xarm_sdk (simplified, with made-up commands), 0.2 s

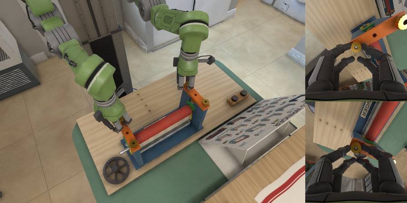R 533 -154 230, 0 0 -100, 90 44 0, 23, tips 18 -19 147, 18 20 147, -18 7 147, -18 -8 147. L 514 148 229, 0 0 -100, 85 -52 0, 21, tips 19 18 147, 18 -19 147, -18 -11 144, -18 11 144. Base. Camera 851 -181 800, -48 26 -83, 51 86 -3
right.set_servo_cartesian([533.1, -154.2, 229.6, -180.0, 0.1, 116.3])
right.set_gripper_position(158)
right.move_thumb(18.5, -19.2, 146.5)
right.move_index(18.4, 20.2, 146.8)
right.move_middle(-18.4, 7.4, 146.8)
right.move_ring(-18.4, -7.8, 146.7)
left.set_servo_cartesian([513.7, 147.7, 229.2, -180.0, 0.0, 58.7])
left.set_gripper_position(143)
left.move_thumb(19.0, 18.4, 147.2)
left.move_index(18.4, -18.9, 147.1)
left.move_middle(-18.4, -10.7, 144.1)
left.move_ring(-18.4, 10.5, 144.0)
base.move(0.0, 0.0, 0.0)

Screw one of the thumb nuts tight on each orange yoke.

right.set_servo_cartesian([533.1, -154.2, 229.3, -180.0, 0.1, 115.8])
right.set_gripper_position(20)
right.move_thumb(18.4, -4.7, 140.5)
right.move_index(18.4, -0.8, 137.8)
right.move_middle(-18.4, -11.5, 135.9)
right.move_ring(-18.4, 11.1, 135.7)
left.set_servo_cartesian([513.7, 147.8, 229.7, -179.9, 0.1, 58.6])
left.set_gripper_position(156)
left.move_thumb(18.9, 19.1, 147.1)
left.move_index(18.4, -19.6, 147.0)
left.move_middle(-18.4, -11.3, 143.6)
left.move_ring(-18.4, 11.1, 143.5)
base.move(0.1, 0.0, 0.0)
